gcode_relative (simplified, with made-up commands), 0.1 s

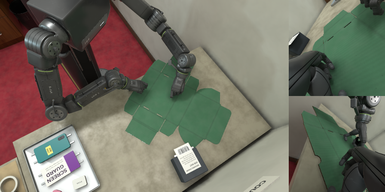R 377 -48 11, 12 8 -99, 81 56 14, 31, tips 12 9 91, 13 69 91, 6 36 62, -9 33 55, -18 33 50. L 548 38 1, 0 0 -100, -17 99 0, 31, tips 13 -9 91, 13 -69 91, 5 -37 63, -8 -34 55, -18 -33 50. Base. Camera 597 -437 950, -17 36 -92, 88 48 3

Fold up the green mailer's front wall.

T1 G91 G1 X0.6 Y0.9 Z-4.1 A0.0 B0.0 C0.0 S31.1
T2 G91 G1 X0.0 Y0.0 Z0.0 A0.0 B0.0 C0.0 S30.8
